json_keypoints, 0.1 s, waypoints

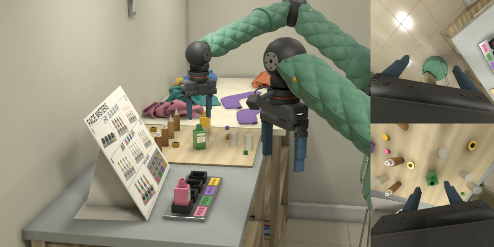R 694 -241 128, 0 0 -100, -86 -52 0, 58. L 395 517 236, 0 0 -100, 57 -82 0, 110. Camera 370 1767 642, 18 -95 -26, -98 -18 -1
{"right": {"points": [693.8, -241.2, 247.6, 727.1, -221.4, 127.6, 660.5, -261.5, 127.7]}, "left": {"points": [394.8, 517.4, 355.8, 431.7, 463.9, 235.8, 358.0, 571.0, 235.7]}}

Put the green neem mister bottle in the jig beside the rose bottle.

{"right": {"points": [694.4, -241.3, 221.0, 727.8, -221.5, 101.0, 661.2, -261.6, 101.0]}, "left": {"points": [394.3, 517.5, 355.8, 430.4, 463.5, 235.8, 358.3, 571.7, 235.9]}}
